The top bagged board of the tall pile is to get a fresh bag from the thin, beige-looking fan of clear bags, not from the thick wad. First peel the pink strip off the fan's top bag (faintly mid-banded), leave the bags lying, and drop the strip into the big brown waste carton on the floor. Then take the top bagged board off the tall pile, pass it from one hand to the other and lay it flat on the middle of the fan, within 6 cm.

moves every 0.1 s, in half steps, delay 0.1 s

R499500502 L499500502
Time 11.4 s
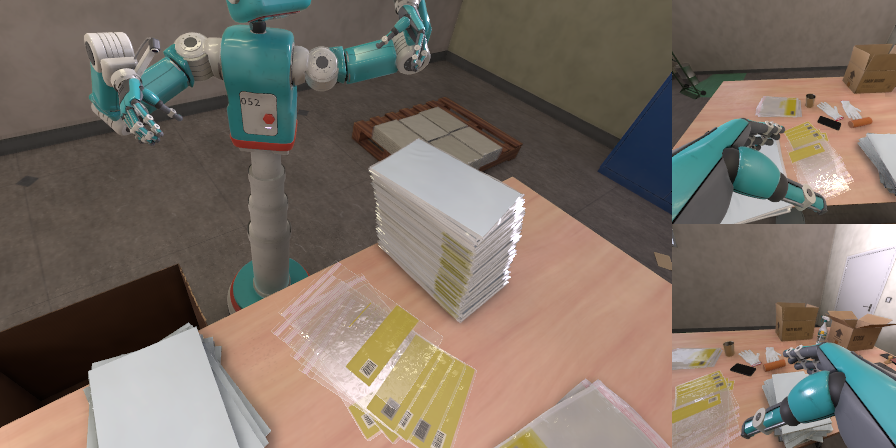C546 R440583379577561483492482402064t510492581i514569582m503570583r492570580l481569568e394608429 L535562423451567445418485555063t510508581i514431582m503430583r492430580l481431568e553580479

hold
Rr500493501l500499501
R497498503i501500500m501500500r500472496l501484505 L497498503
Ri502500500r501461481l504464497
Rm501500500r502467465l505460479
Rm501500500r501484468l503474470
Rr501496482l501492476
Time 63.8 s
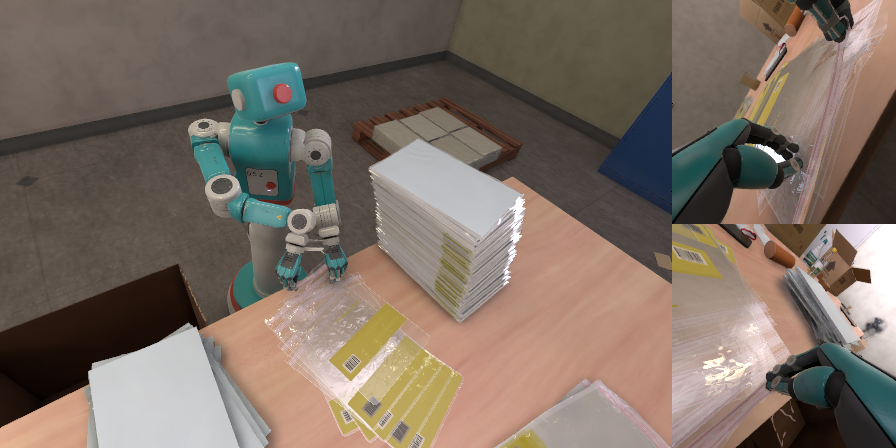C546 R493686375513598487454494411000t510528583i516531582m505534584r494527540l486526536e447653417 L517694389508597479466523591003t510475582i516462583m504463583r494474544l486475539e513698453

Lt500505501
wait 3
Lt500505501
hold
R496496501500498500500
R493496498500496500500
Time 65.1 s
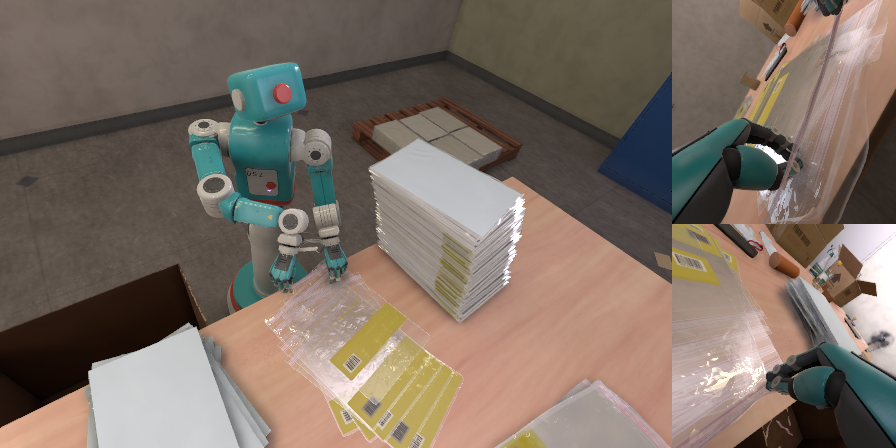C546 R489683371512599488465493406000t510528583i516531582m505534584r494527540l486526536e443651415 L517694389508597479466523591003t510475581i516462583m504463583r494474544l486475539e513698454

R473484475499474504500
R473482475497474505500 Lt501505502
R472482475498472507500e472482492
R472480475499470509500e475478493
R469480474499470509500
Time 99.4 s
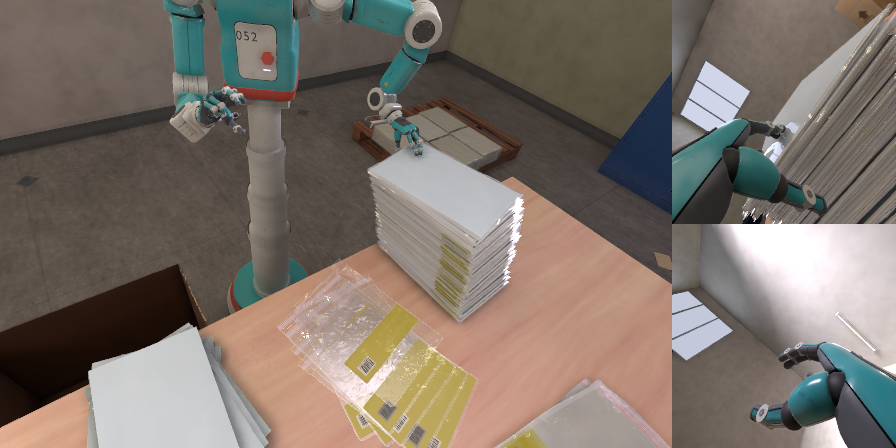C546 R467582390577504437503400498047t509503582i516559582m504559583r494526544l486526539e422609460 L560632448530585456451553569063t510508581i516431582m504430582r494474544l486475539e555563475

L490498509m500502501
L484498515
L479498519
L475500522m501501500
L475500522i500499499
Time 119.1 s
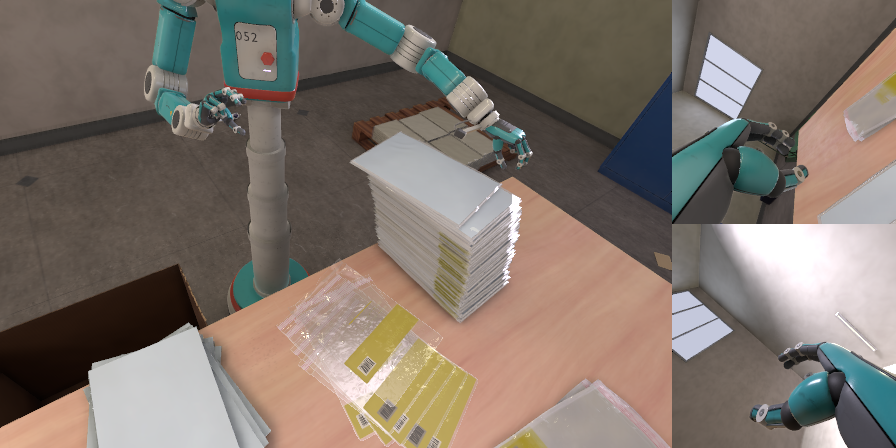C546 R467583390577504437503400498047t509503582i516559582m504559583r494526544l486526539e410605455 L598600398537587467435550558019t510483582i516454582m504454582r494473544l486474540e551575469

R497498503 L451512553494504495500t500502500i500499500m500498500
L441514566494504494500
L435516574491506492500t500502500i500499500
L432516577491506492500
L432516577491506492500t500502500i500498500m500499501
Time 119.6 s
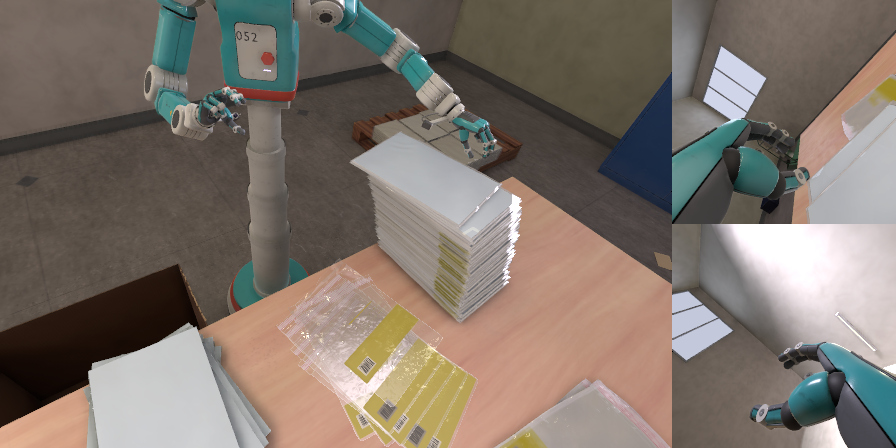C546 R467583390577503437503400498047t509503582i516559582m504559583r494526544l486526539e410605455 L585605413540583460441556558023t510486582i516453583m504452582r494473544l486474540e547583487

L431518575491506492500t500501500
L431518575491506492500t500502500i500498500m500498500
L431518575491506492500
L433518575491506492500t500502500i500498500m500498500
L433520575491506492500
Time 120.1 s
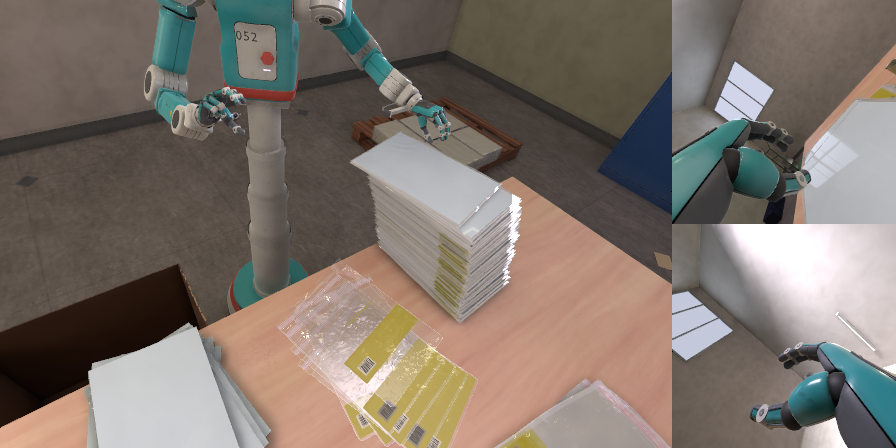C546 R467583390577503437503400498047t509503582i516559582m504559583r494526544l486526539e410605455 L567609432543576452448565556027t510488582i516451583m504450583r494473544l486474540e527592508

L437520569491506492500m500499500
L459512544e419504516
Le459510496
Le480514489
Le484514488
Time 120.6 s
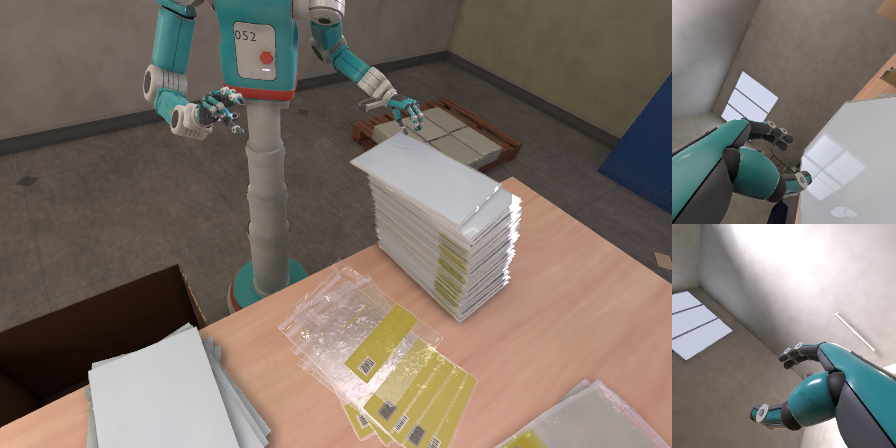C546 R467583390577503437503400498047t509503582i516559582m504559583r494526544l486526539e410605454 L557612443545572447453570554030t510489582i516449583m504449583r494473544l486474540e504594515

Le483512486
Le481512487
Le481514485
Le480516483
L499500502e478518477
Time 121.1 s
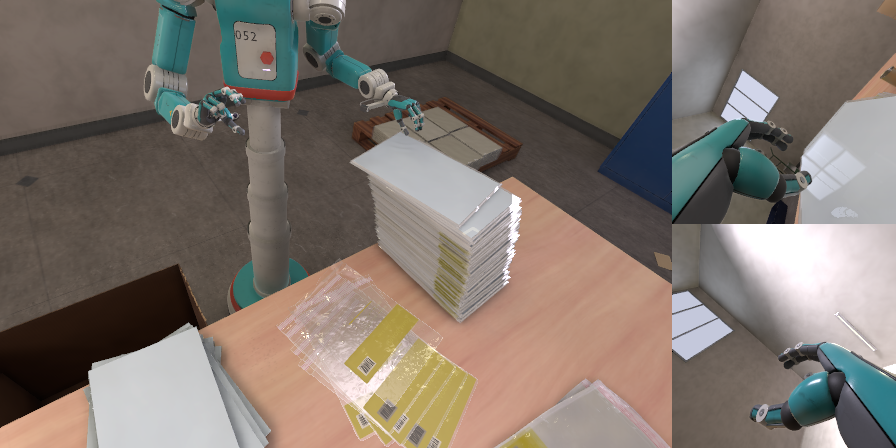C546 R467583390577503437503400498047t509503582i516559582m504559583r494526544l486526539e410605455 L557612443545572447453570554030t510489582i516449583m504449583r494473544l486474540e499597512

Le475520472
L497500503e472520471
L482504518494504494500e487482521
L464512540488506487500e529422587
L459524558483502486500e569390602
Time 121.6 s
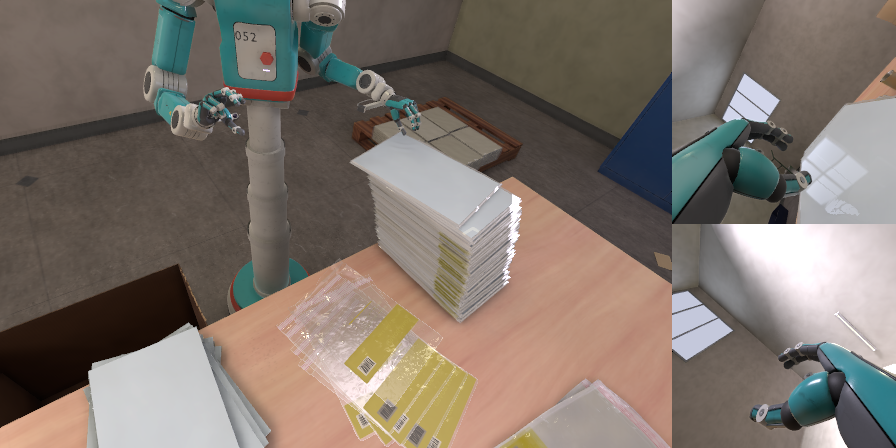C546 R467583390577503437503400498047t509503582i516559582m504559583r494526544l486526539e410605455 L555613445546569444456573553030t510489582i516449583m504449583r494473544l486474540e494600509

L458530561478502484500
L461530556475502480500
L462526547473504479500
L467526542472506477500
L473526533472504477500
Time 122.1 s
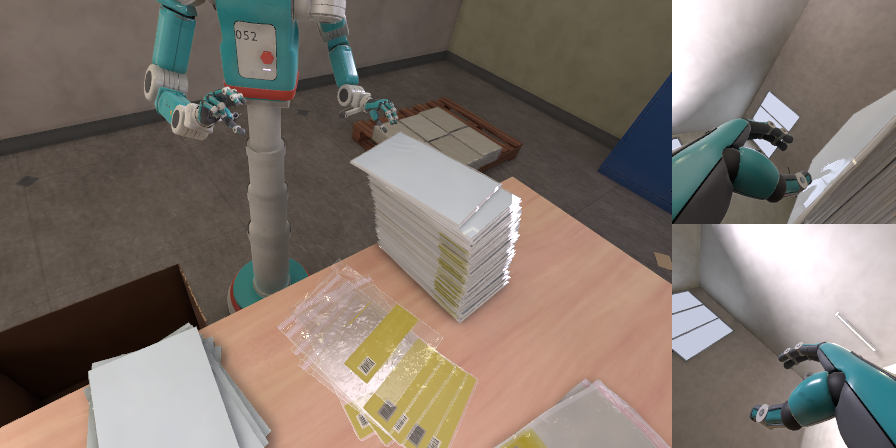C546 R467583390577504437503400498047t509503582i516559582m504559583r494526544l486526539e410605454 L545620459554548431470588537030t510489582i516449583m504449583r494473544l486474540e505583523

L482530522472502477500
L493532511473502479500
L501532502473502481500
L503528497478500484500
L501522498483500486500
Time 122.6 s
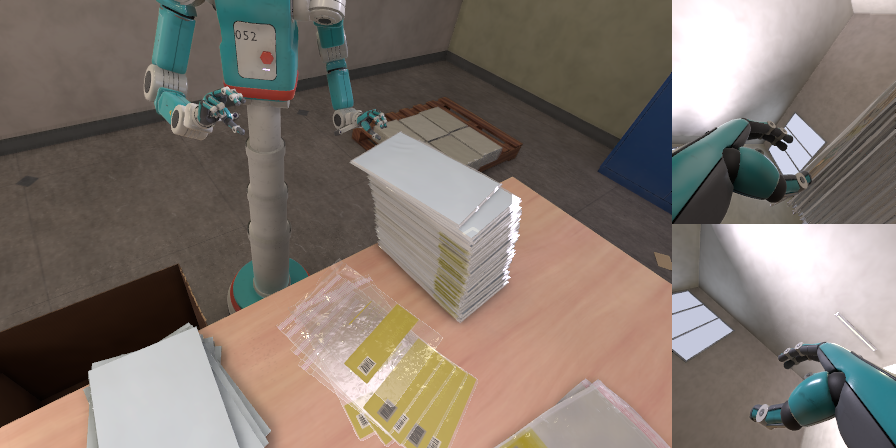C546 R467583390577503437503400498047t509503582i516559582m504559583r494526544l486526539e410605454 L542627462559519421488598515030t510489582i516449583m504449583r494473544l486474540e506594515

L500514500489500491500
L501506502
hold
hold
hold
hold
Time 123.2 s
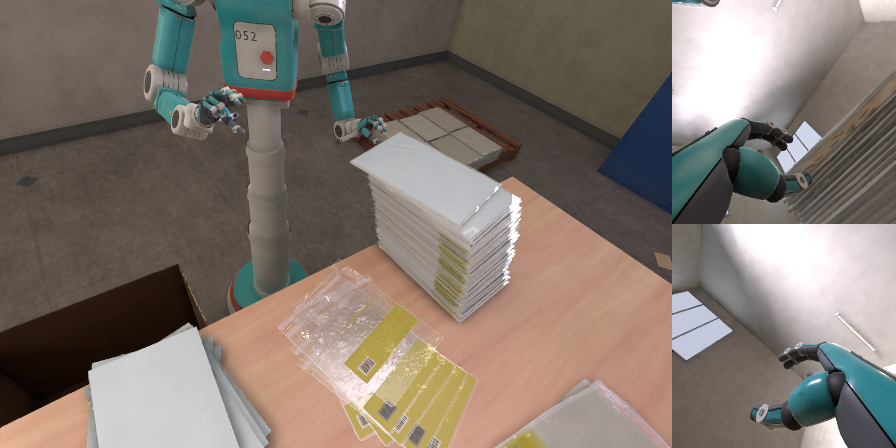C546 R467583390577503437503400498047t509503582i516559582m504559583r494526544l486526539e410605455 L543630461559511420494599509030t510489582i516449583m504449583r494473544l486474540e508599509

hold
L502500501
hold
hold
L500500500
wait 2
L501500498
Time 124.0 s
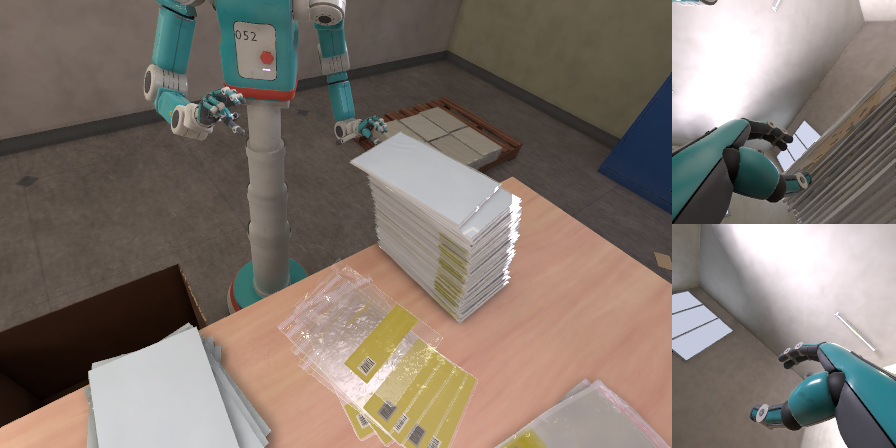C546 R467583390577503437503400498047t509503582i516559582m504559583r494526544l486526539e410605455 L543630461560511420494599509030t510489582i516449583m504449583r494473544l486474540e508600508

L506500492t500498500i500501500m500501500
L512498486498498499500t500499500
L518498478t500498500e521506487
L522500475t501493498i500504499m500503499r500500499l500500499e529504487
L520500475t500498500i500501500m500501500r499500500l500501500e529502485
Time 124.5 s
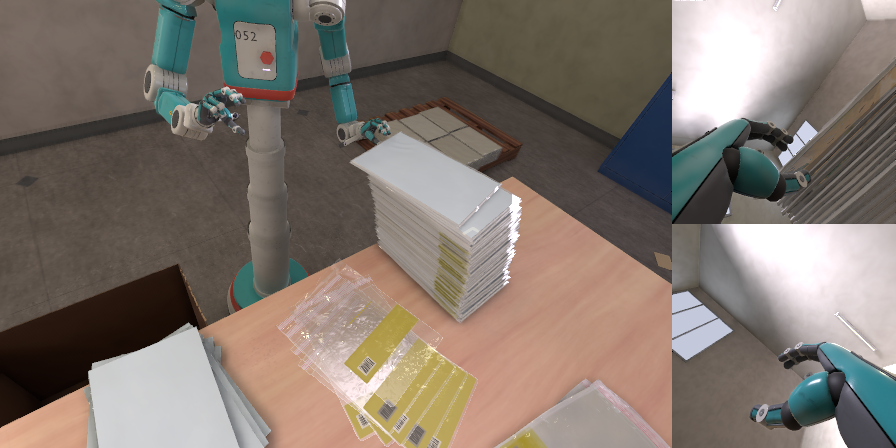C546 R467583390577503437503400498047t509503582i516559582m504559583r494526544l486526539e410605454 L546630458560510421494600508028t510488582i516450583m504450583r494473544l486474540e510601506

L515500481t500494499i500503499m500503499l500500499
L509500489t500502500i500500501m500500501r500500501l500500501
L503500495t500502500
Li500499500
hold
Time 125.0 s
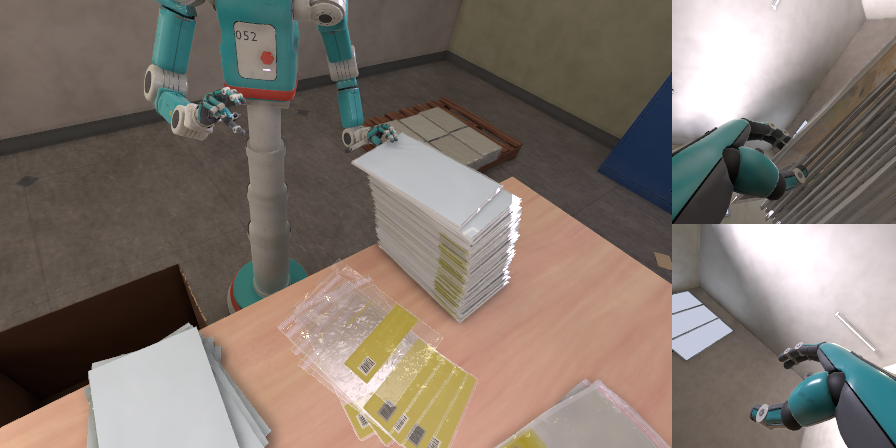C546 R467583390577504437503400498047t509503582i516559582m504559583r494526544l486526539e410605455 L549630453560510421494600508022t510484581i516452583m504452583r493473544l486474540e514601503

Ll500500499
hold
Lt500496500i500504500m500506499
hold
Li500504500m500506499
Lt500497500i500504500m500505500
